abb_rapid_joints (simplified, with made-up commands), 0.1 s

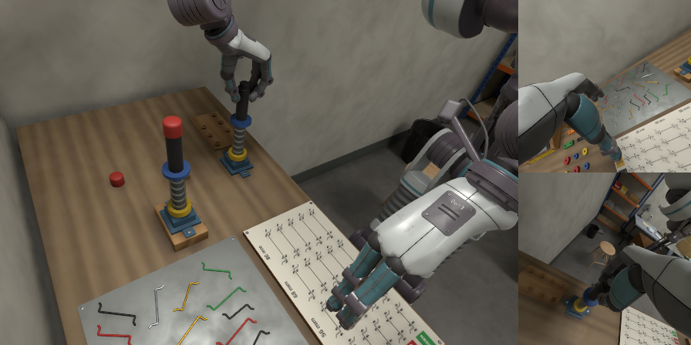R joints -42 125 38 110 128 -91 -140, 487 -359 229, 0 -1 -100, -100 5 0, 19, tips 20 39 152, 34 80 154, 9 77 153. L joints 65 47 -49 132 41 -100 62, 584 144 255, 0 0 -100, -100 0 0, 119, tips 21 13 152, 30 -130 154, 6 -130 154. Torso joints 538. Base. Camera 874 216 644, -46 -56 -69, -83 55 11
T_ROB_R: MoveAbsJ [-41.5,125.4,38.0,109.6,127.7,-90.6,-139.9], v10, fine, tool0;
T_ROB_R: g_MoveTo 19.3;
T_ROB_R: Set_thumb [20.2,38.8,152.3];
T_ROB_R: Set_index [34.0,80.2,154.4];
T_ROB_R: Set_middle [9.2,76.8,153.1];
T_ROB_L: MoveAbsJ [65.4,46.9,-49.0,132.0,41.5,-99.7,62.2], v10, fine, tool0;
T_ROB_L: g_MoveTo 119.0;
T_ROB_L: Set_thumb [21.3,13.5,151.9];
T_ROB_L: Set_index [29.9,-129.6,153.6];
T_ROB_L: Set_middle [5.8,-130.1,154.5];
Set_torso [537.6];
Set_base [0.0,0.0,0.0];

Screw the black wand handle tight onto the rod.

T_ROB_R: MoveAbsJ [-39.6,119.7,36.3,108.1,135.2,-82.6,-122.1], v300, fine, tool0;
T_ROB_R: g_MoveTo 4.1;
T_ROB_R: Set_thumb [22.7,50.9,149.3];
T_ROB_R: Set_index [32.8,71.0,152.3];
T_ROB_R: Set_middle [8.1,72.0,151.9];
T_ROB_L: MoveAbsJ [65.4,46.9,-49.0,132.1,41.5,-99.8,62.2], v10, fine, tool0;
Set_base [0.0,-0.1,0.0];
